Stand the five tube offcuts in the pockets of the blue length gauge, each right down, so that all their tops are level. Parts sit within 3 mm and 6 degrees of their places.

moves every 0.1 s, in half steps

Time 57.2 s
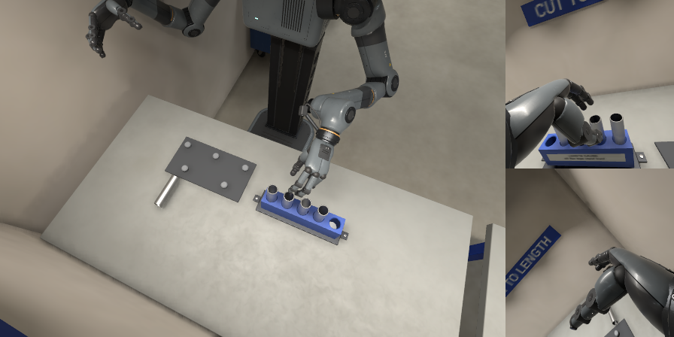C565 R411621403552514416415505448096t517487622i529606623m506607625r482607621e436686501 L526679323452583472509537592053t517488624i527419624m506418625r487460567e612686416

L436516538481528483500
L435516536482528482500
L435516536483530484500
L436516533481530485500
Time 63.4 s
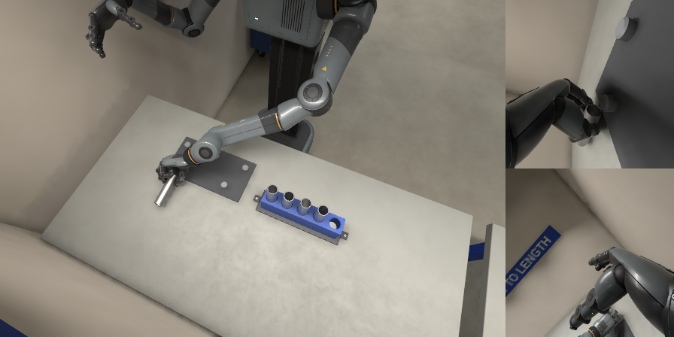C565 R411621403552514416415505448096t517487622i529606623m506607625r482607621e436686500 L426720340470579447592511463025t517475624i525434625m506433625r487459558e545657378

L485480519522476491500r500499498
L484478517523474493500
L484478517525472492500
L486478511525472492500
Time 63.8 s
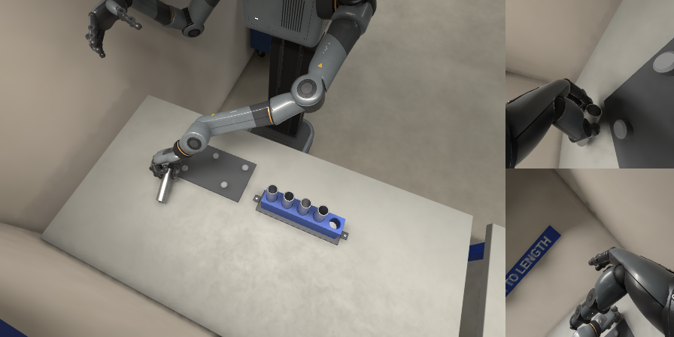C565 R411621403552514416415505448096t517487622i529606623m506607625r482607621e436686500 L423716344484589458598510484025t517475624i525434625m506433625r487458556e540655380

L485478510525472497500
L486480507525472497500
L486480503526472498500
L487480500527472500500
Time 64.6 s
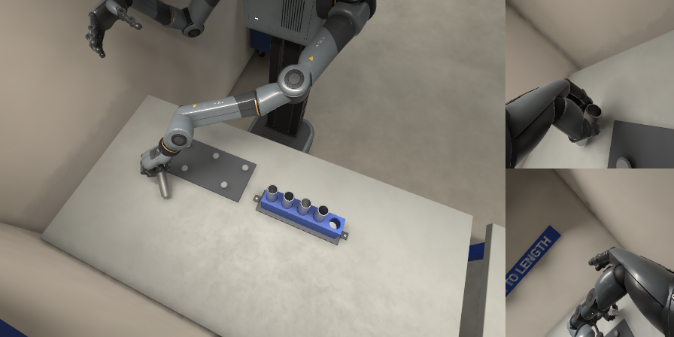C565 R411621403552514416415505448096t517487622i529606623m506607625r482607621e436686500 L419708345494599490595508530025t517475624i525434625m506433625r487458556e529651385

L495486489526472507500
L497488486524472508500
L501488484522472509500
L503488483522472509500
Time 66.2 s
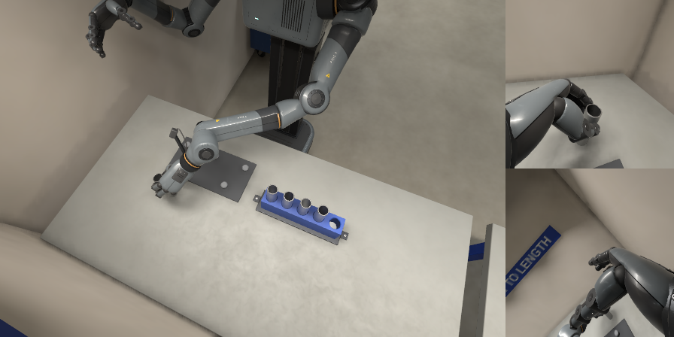C565 R411621403552514416415505448096t517487622i529606623m506607625r482607621e436686500 L425702332440577521536502593025t516475624i525435625m506433625r487458556e544665384

L523508493511474522500
L522510496508474521500
L519510498507478519500e520538523
L513508500505484515500
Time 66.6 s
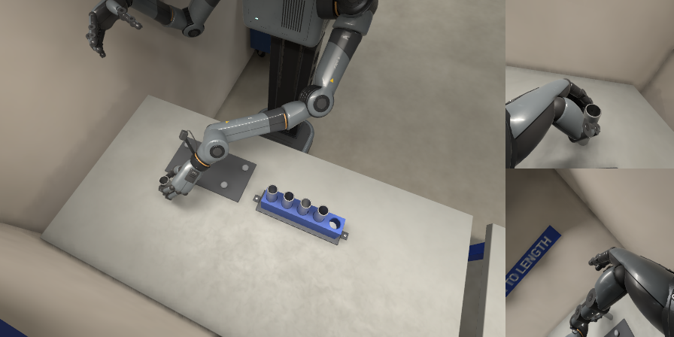C565 R412621403552514416415505448096t517487622i529606623m506607625r482607621e436686500 L429702331426566514519500598025t517475624i525435625m506433625r487458556e549674388

L507506501504492507500
hold
hold
L500490500
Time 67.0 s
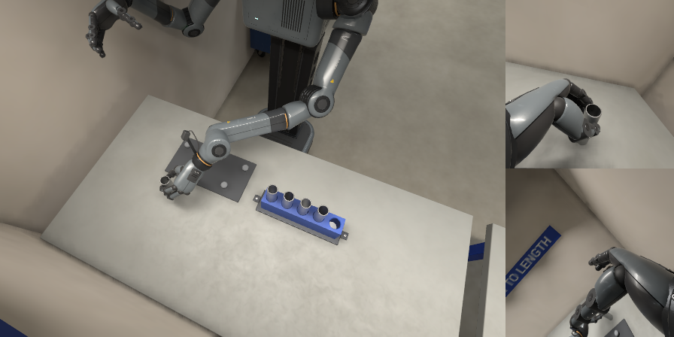C565 R411621403552514416415505448096t517487622i529606623m506607625r482607621e436686500 L429702331425565513517500599025t517475624i525435625m506433625r487458556e550676390

L503472501499500498500e509490487
L508446498498498501500e515486480
L519428498500494500500e521488479
L537420493500492500500
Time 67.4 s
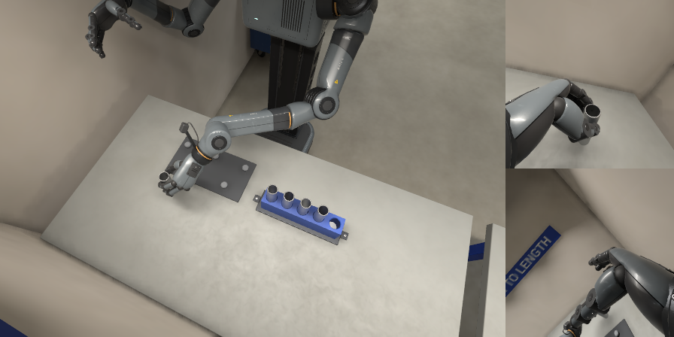C565 R411621403552514416415505448096t517487622i529606623m506607625r482607621e436686500 L432690330424565510513500599025t516475624i525435625m506433625r487458556e553674386

L555422489499492498500
L574432482499492498500
L588444479499490498500
L596456478500490500500e573502489
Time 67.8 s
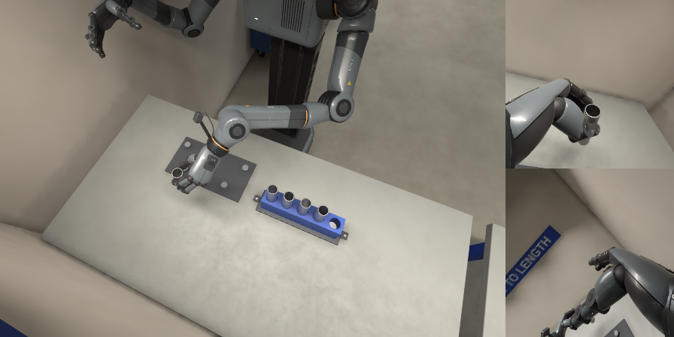C565 R411621403552514416415505448096t517487622i529606623m506607625r482607621e436686500 L448677326425565504506500600025t516475624i525435625m506433625r487458556e564674383

L599466479500492500500e576500492
L602470477501490497500t504481495r500499500e574500497
L600472478501490497500e571498503
L600470476499490498500e572496505
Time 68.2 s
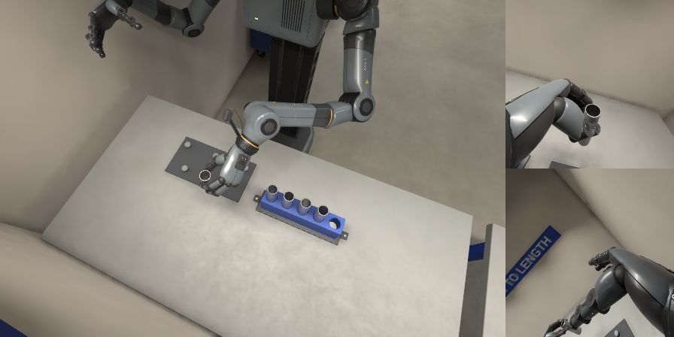C565 R411621403552514416415505448096t517487622i529606623m506607625r482607621e436686500 L470671321425566499498500600025t517475624i525435625m506433625r486457556e580674383

L600470476499490498500e570492506
L600472478499490498500e569490509
L600472478500492500500
L600472478502492499500
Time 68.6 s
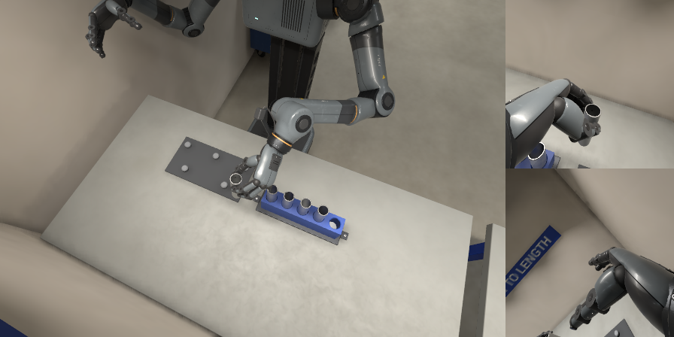C565 R411621403552514416415505448096t517487622i529606623m506607625r482607621e436686500 L491665316425566494491500600025t518475624i525435625m506433625r486457556e595672385

L600470478501490497500
L600470476499490498500
L600470476499490498500e562478519
L599470479499490498500e561474519
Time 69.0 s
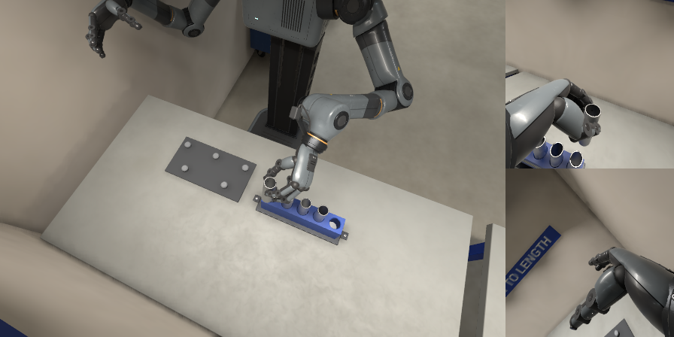C565 R411621403552514416415505448096t517487622i529606623m506607625r482607621e436686500 L513659310427567488483500599025t518475624i525435625m506433625r486457556e609669389

L599470479499490498500e555476522
L599472479501490497500e549480523
L599472479501490497500e545480525
L598472477500490500500e542480526
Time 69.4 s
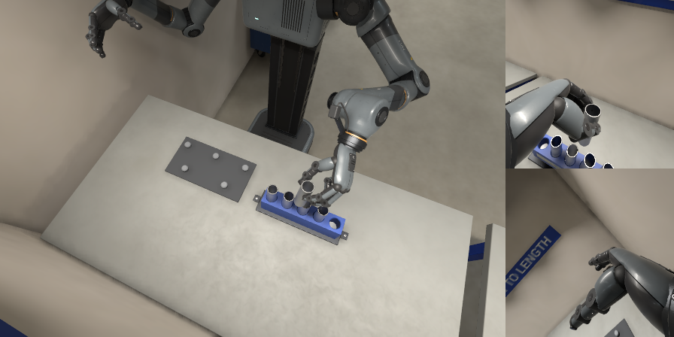C565 R411621403552514416415505448096t517487622i529606623m506607625r482607621e436686500 L534653305428568483476500597025t518475624i525435625m506433625r486457556e620664394

L598474477500490500500
L600488478499488498500t501481495
L597506480501488497500
L581540483501490497500
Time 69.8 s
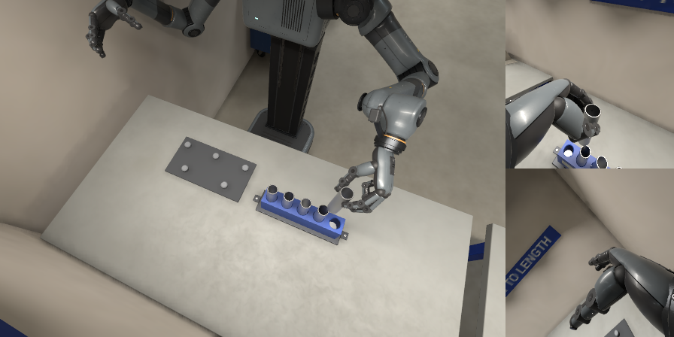C565 R411621403552514416415505448096t517487622i529606623m506607625r482607621e436686500 L555652300431568477468500595025t517475624i525435625m506433625r486457556e627662401

L560568486499490498500
L536584491499490498500
L516582497500490500500e497530530
L503572501500492500500
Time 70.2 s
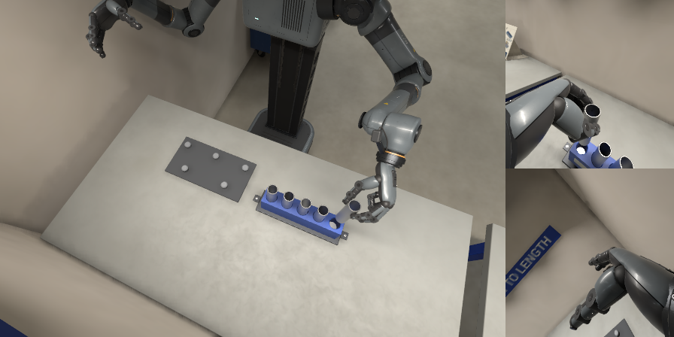C565 R411621403552514416415505448096t517487622i529606623m506607625r482607621e436686500 L562670299433568472462500593025t516475624i525435625m506433625r486457556e628669409

L499558503500494500500
L498544501
L500530500499498498500
L500514500
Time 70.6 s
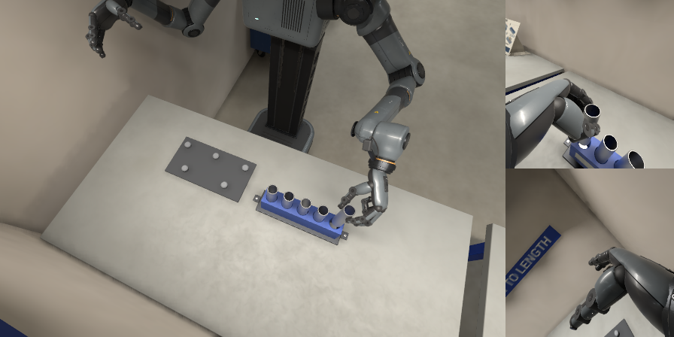C565 R411621403552514416415505448096t517487622i529606623m506607625r482607621e436686500 L562678299434569471460501592025t516475624i525435625m506433625r486457556e626673412

hold
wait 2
L501498502
hold
hold
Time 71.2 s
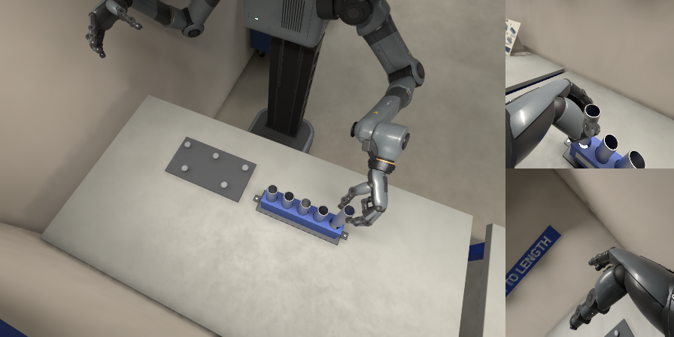C565 R411621403552514416415505448096t517487622i529606623m506607625r482607621e436686500 L562678299434569470460501592025t516475624i525435625m506433625r486457556e626673413

hold
L497506499
L495512498
L496516500
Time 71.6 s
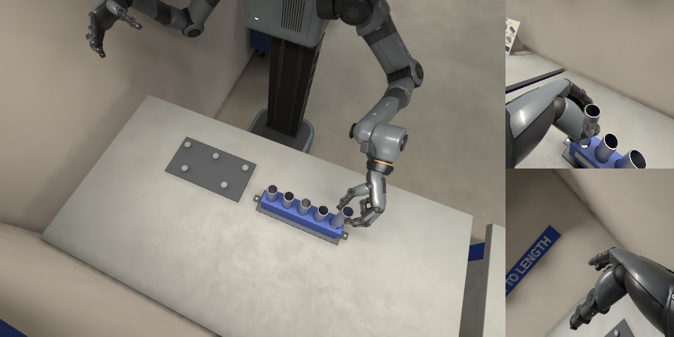C565 R411621403552514416415505448096t517487622i529606623m506607625r482607621e436686500 L561680298434569471460501592025t516475624i525435625m506433625r486457556e625674413

L498516501
L498516501
L500516500
L500520500503500501500
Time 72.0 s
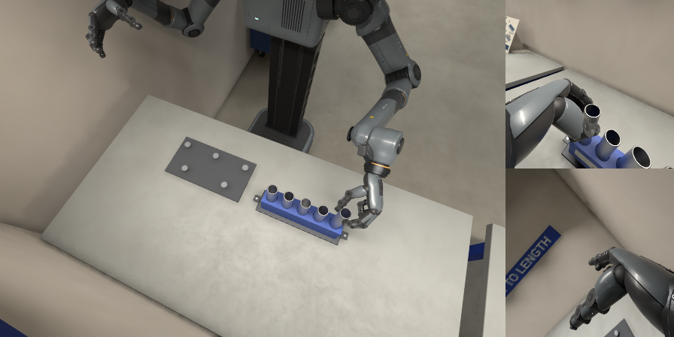C565 R411621403552514416415505448096t517487622i529606623m506607625r482607621e436686500 L561684298434569471460501592025t516475624i525435625m506433625r486457556e624675413

L500526500
L500530500t504481495
L501534502
L501530502
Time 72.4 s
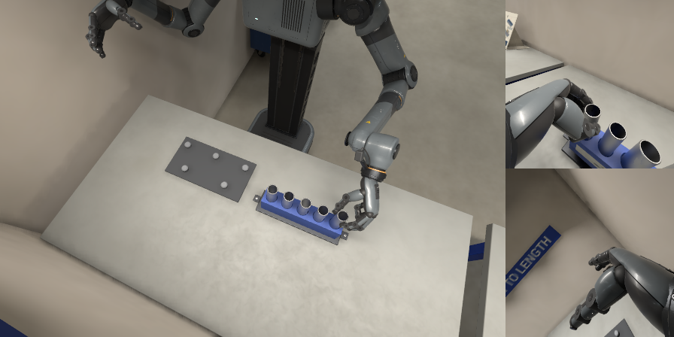C565 R411621403552514416415505448096t517487622i529606623m506607625r482607621e436686500 L561691298433569471460500592025t517475624i525435625m506433625r486457556e623677415

L501524502e498502505
L501512502
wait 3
Lt501486496i500507498m500507497
Lt500495499i500502499m500502499
Lt500501500i500499500m500499500
Lt500501500i500499500m500499500
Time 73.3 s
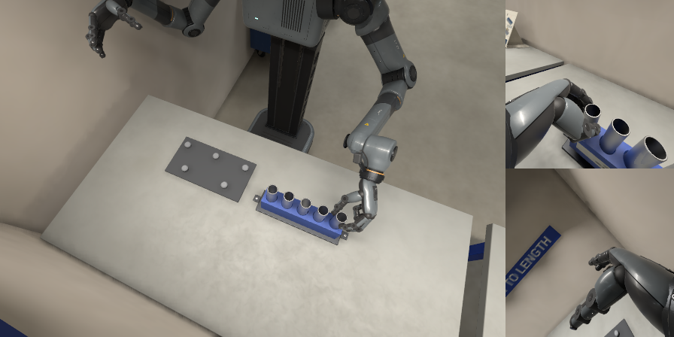C565 R411621403552514416415505448096t517487622i529606623m506607625r482607621e436686501 L561693298433569471460500592028t517477624i525433625m506432625r486457556e623678416

L500500500t500502500i500499500m500498500
Lt500502500i500498500m500498500
Lt500505500i501493500m500494500r500501502
Lm500495500r500501505
Lt500502500i500496500m500497500r500503507
